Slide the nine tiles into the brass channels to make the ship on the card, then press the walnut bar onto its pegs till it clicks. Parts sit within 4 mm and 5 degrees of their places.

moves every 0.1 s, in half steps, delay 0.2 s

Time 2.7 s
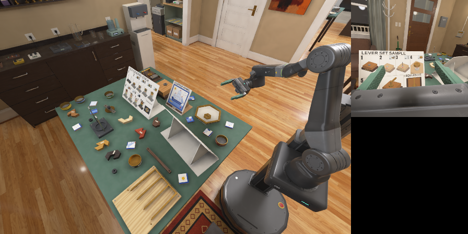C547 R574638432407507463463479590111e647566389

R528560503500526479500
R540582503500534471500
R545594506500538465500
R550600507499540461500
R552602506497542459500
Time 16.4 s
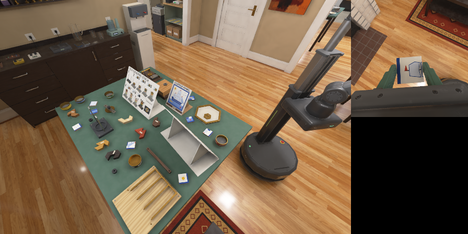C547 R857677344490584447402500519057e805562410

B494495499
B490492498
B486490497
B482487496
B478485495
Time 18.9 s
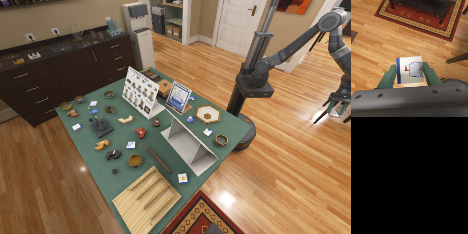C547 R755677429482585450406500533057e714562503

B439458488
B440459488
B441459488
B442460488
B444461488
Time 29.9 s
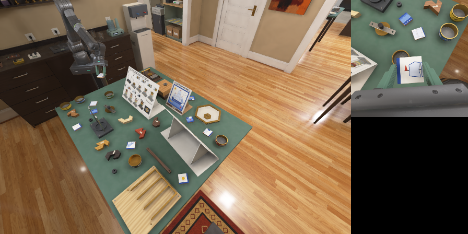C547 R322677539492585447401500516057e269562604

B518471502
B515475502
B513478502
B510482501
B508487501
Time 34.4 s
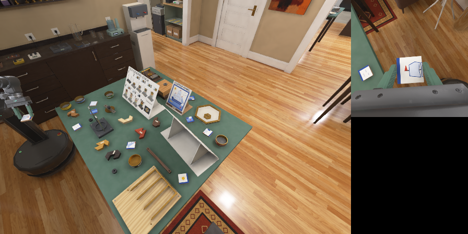C547 R246677408518585450406500466057e168562439

B519473511
B516477510
B513481508
B510485506
B507490504
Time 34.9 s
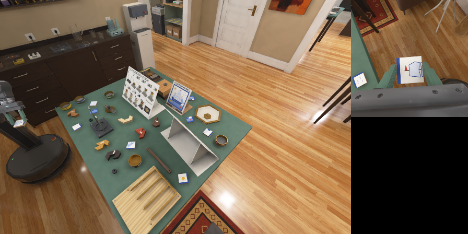C547 R244677398520585451408500462057e165562426

B504494503
B502498501
B503500500
B507501500
B512501501
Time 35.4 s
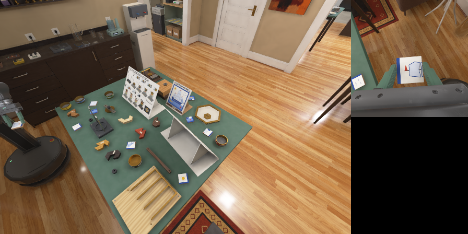C547 R244677396521584451408500461057e165562422

B517501502
B522502502
B526502502
B530502503
B534502503
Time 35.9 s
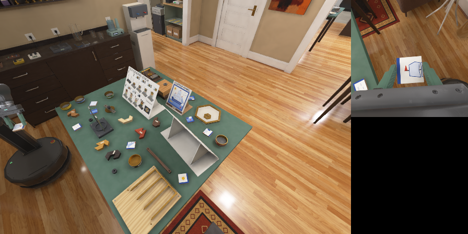C547 R252677390521584451408500461057e172562416

B539503503
B543504504
B546504504
B549504504
B553504505
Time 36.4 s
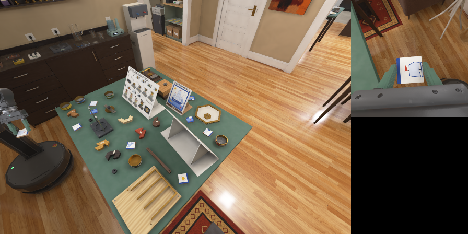C547 R268677377522584451409500459057e188562402

B557504505
B560504505
B562505505
B564505506
B567505506
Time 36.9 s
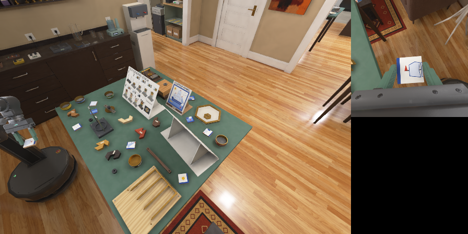C547 R292677359523584452409500458057e212562383

B569505506
B571506506
B572506506
B573506507
B574506507
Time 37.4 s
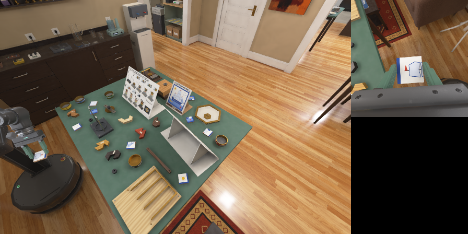C547 R322677338524584452410500456057e241562360

B575506507
B576505506
B576505506
B575506506
B574506507
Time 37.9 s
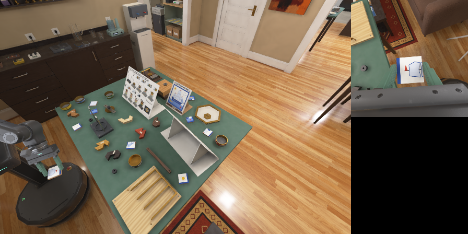C547 R355677315525585453412500453057e273562335

B573506507
B572506506
B571506506
B570505506
B568505506
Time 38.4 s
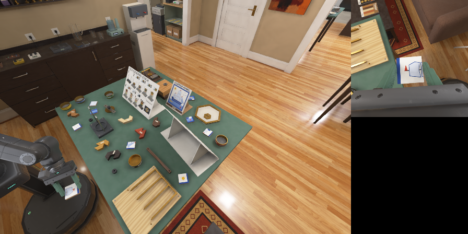C547 R387677295526585453413500451057e305562313

B565505506
B562505506
B560505505
B557504505
B554504505
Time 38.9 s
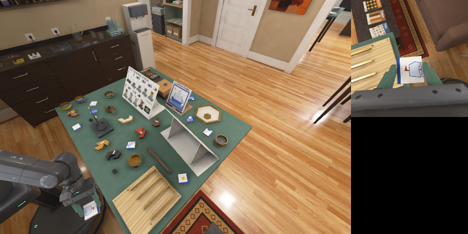C547 R416677277527584454414500449057e333562293

B551504504
B547504504
B543503504
B539503503
B535502503
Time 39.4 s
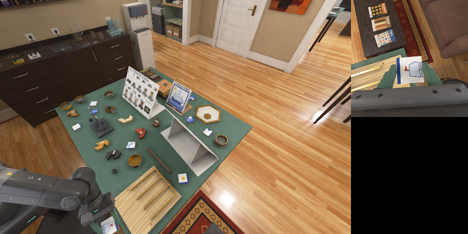C547 R438678264528585454415500448057e356562279

B531502503
B527502502
B522502502
B518501502
B513501501
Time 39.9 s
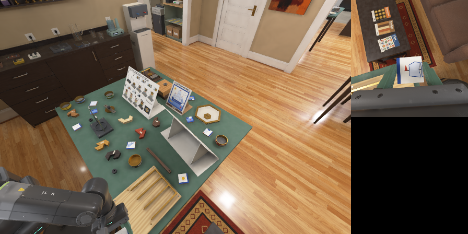C547 R452678256528585455415500447057e369562270

B508501500
B504500500
hold
hold
hold
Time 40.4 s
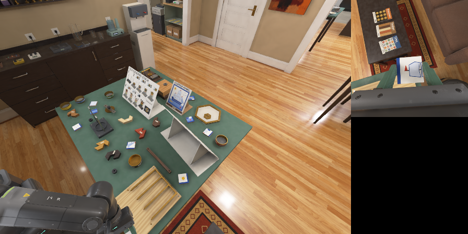C547 R455677254528584455415500447057e372562268

hold
E503500
E516500
E538500
E565499
E592499
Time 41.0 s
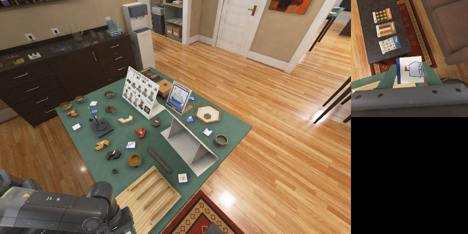C547 R455677254528585455415500447057e372562268

E617499
E638499
E655499
E667498
E673498
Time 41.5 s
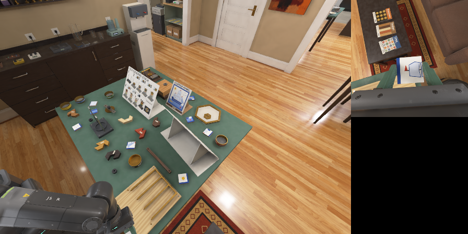C547 R455677254528585455415500447057e372562268

E673498
E668498
E657499
E641499
E621499
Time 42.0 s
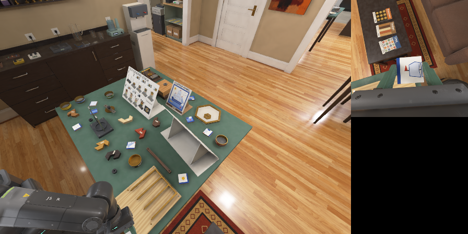C547 R455677254528585455415500447057e372562268

E596499
E569499
E540500
hold
hold
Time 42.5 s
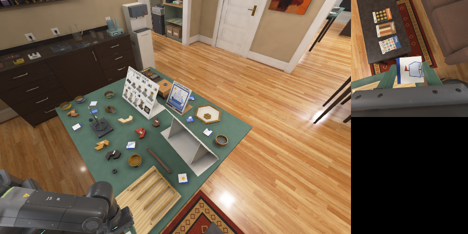C547 R455677254528584455415500447057e372562268

hold
hold
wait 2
R485514525500496500500
R472532553500492500500
R463544573500490500500
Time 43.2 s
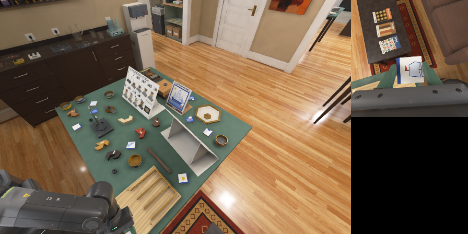C547 R455678255529585455415500447057e373562269

R459550582500488500500
R457554588500486500500
R457556588500486500500
R458554584502488500500
R462550579502488500500
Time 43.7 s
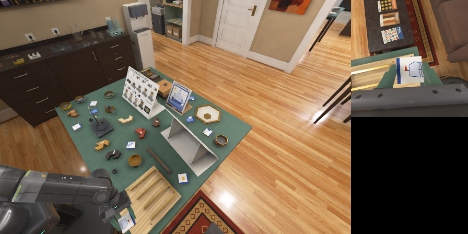C547 R446691276533584458422500438057e376565281

R467540566500490500500
R476528548500492500500
R488514524
R494504507
hold
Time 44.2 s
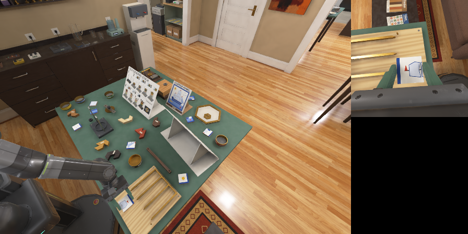C547 R438702294537584461428500431057e379570292

hold
hold
hold
R500498498
hold
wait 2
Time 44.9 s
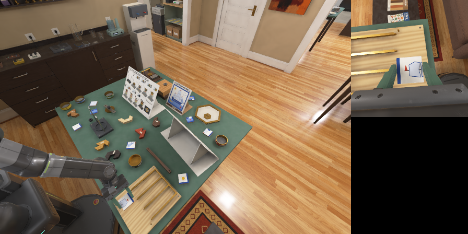C547 R438703294537585461428500431057e379570292

R516526487
R533556475500498500500
R536566472
R526556480
R514544487
R506534493500498498510
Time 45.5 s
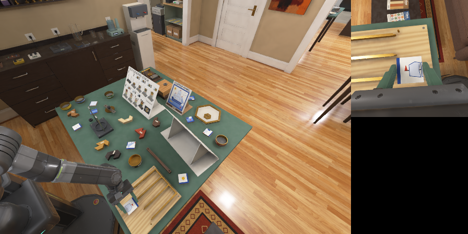C547 R444714290537585462428500430057e390579291

R501520496500500500509
R499506498500500500500
hold
hold
hold
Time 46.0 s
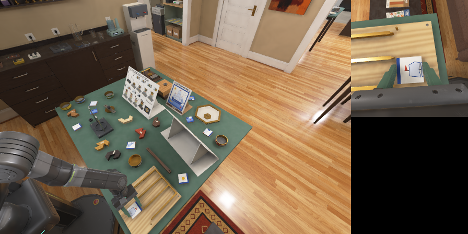C547 R446720288538584462429500430061e393583292

R498494500
R498480500
R496466499
R488468491
R478480480500500500460
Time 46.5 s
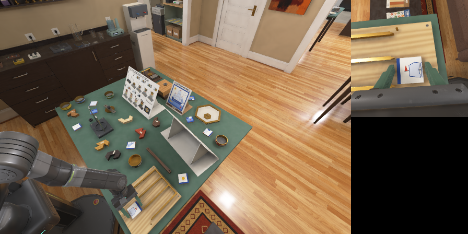C547 R446718288538585462429500430066e391580291

R471490468500500500460
R464496462500500500479
R466502465
R470510472
R482508483
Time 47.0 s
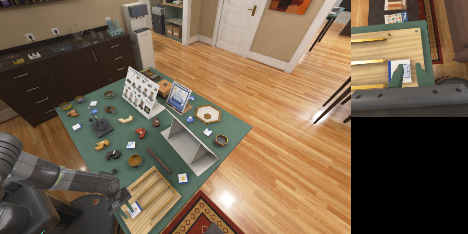C547 R439714281538585462429500430026e388576287

hold
hold
R500498502500500500492
hold
R498502500
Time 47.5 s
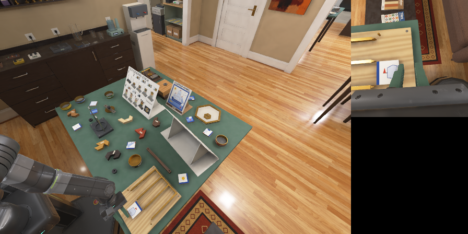C547 R436716279537585462429500430016e388576286

R499516498
R498528500
R498520500
R498506500
hold
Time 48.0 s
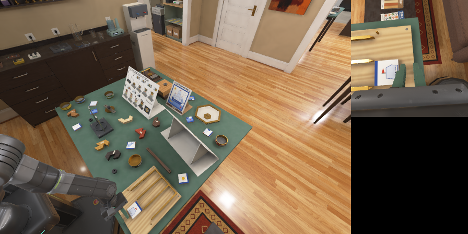C547 R436720279537585462429500430016e391579288

hold
R508498510
R517498521
R523498524
R525498525
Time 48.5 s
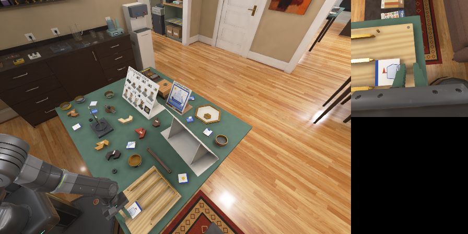C547 R438720281537585462429500430016e392580289

R528500530
R531500533
R531498533
R533498533
R532498535
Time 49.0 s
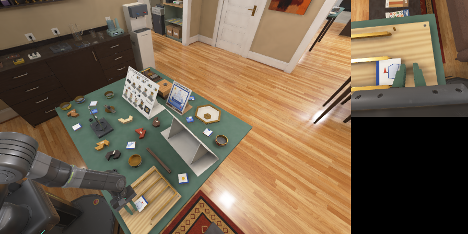C547 R447720289537585462429500430016e393583292

R532498535
R532498535
R531498533
R531500533
R533498533
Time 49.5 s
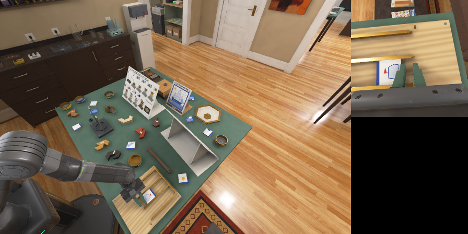C547 R456720298537585462429500430016e396587296

R532498535
R531498534
R531498533
R532498531
R525498525
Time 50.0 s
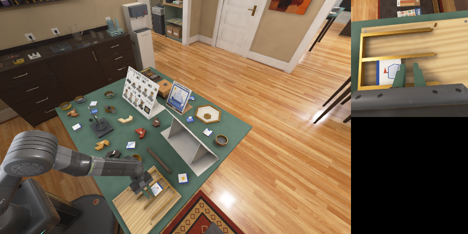C547 R465720307537585462429500430016e398593300

R516498518
R506498510
hold
R500498500
hold
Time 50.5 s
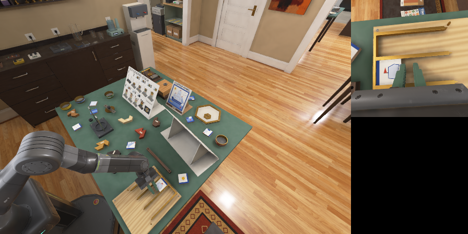C547 R470720312537585462429500430016e400595302

R499494498
R490472491
R482450483498498500500
R482440481492486500500
R491444485484470500500
R500456494473456501500
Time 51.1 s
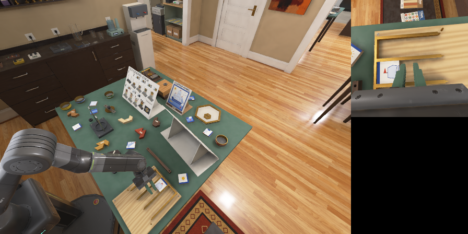C547 R467711309539584462432498427016e395588300

R504470499467446502500
R510480502462442505500
R510484502459442506500
R511488505459442506500
R509488504459444506500
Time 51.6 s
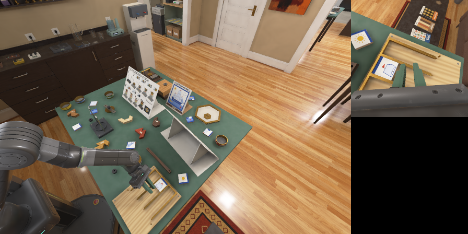C547 R469704309555573460475470408016e390584302

R509490506457446506500
R511490507457446506540
R509492506457446508540
R509492506455448507540
R511492507453448505540
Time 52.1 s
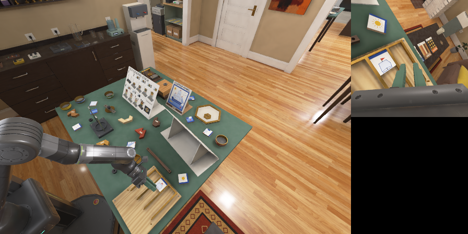C547 R472702310570563467524435427016e389583305

R511492507453448505540
R509492506453450507540
R508492508453450505537
R508494508451450504500
R508494508450452504500
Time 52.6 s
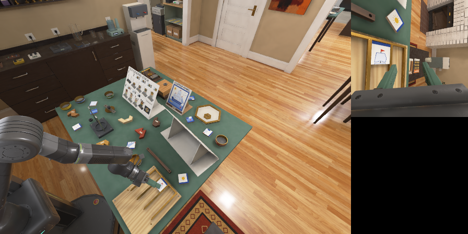C547 R476700313580555477552417481060e388583306

R508492508450452502500
R509494506450452502500
R507494506450454502500
R506494508448454501500
R508494510449454499500
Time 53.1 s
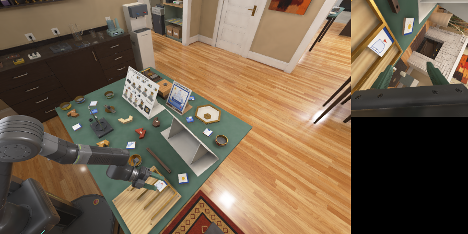C547 R478698315586550492547427550074e388584306

R508496508449454499500
R507496506449454499500
R507496506449454498500
R506496508448454495500
R506498510448454495500
